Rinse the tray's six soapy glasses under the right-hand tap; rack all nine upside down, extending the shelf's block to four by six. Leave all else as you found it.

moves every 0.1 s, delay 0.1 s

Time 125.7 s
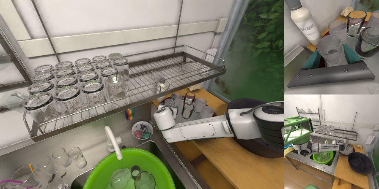C538 R540630386531549582594500465076e585562298 E485538

R500499500501500500460
R500500500501500500460
R501500500500500500460
hold
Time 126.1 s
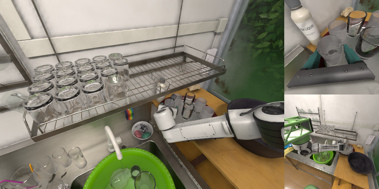C538 R540631386530548582594500465076e585562298 E485538

hold
hold
R500499499500500500460
R500499499500500500460
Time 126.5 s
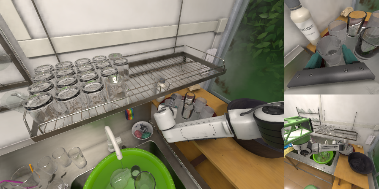C538 R541631386530549582594500465061e586562298 E485538

R500499500500500500490
R500499500500500500490
R499499500500500500490
hold
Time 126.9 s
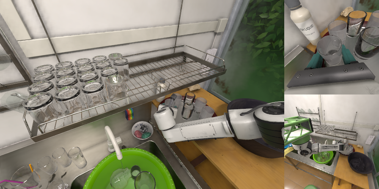C538 R541631386530549582594500465060e586562298 E485538

R500500500
hold
hold
hold
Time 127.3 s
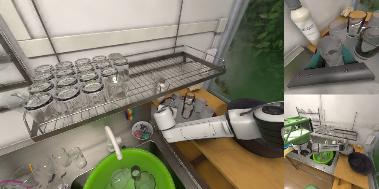C538 R540631386530549582594500465060e585562298 E485538

R498485495
R496472488
R490471472
R485481457e508492499
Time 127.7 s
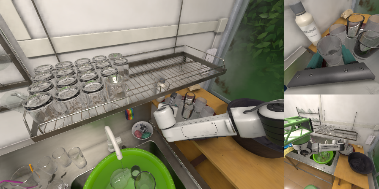C538 R540625384530549582594500465060e588559298 E485538

R483490448500498500500e509497497
R485494445500496500500
R490498444500493499500
R493499444501491500500
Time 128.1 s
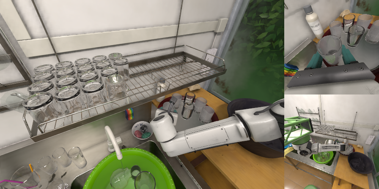C538 R533619363528549583595500468060e592557296 E485538

R494503443500489500500
R492507444500487500500
R485514448500487500500e506517491
R477522453500487500500e502539484
